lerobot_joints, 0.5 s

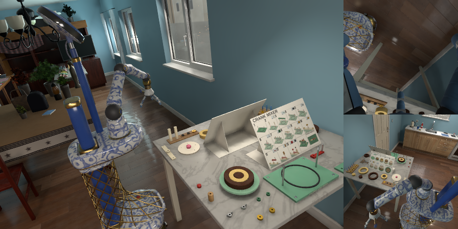R joints -55 43 -16 82 13 57 32, 439 387 149, 0 1 -100, 100 7 0, 142, tips 0 -98 136, 85 49 136, -85 49 136. Torso joints 585. Base. Camera -84 -1460 876, 32 85 -41, 90 -42 -16
{"j1.pos": -55.4, "j2.pos": 42.8, "j3.pos": -15.6, "j4.pos": 82.2, "j5.pos": 13.3, "j6.pos": 56.5, "j7.pos": 32.3, "grip.pos": 100, "thumb_x.pos": 0.0, "thumb_y.pos": -98.5, "thumb_z.pos": 135.8, "index_x.pos": 84.7, "index_y.pos": 49.0, "index_z.pos": 136.3, "middle_x.pos": -85.1, "middle_y.pos": 49.4, "middle_z.pos": 136.0, "t1.pos": 584.7, "forward.pos": 0.0, "left.pos": 0.0, "turn_left.pos": 0.0}

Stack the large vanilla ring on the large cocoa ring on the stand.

{"j1.pos": -55.3, "j2.pos": 42.8, "j3.pos": -15.6, "j4.pos": 82.1, "j5.pos": 13.3, "j6.pos": 56.6, "j7.pos": 32.4, "grip.pos": 100, "thumb_x.pos": 0.0, "thumb_y.pos": -98.4, "thumb_z.pos": 135.8, "index_x.pos": 84.2, "index_y.pos": 48.8, "index_z.pos": 136.8, "middle_x.pos": -85.1, "middle_y.pos": 49.6, "middle_z.pos": 136.5, "t1.pos": 584.7, "forward.pos": 15.5, "left.pos": 39.7, "turn_left.pos": -5.4}
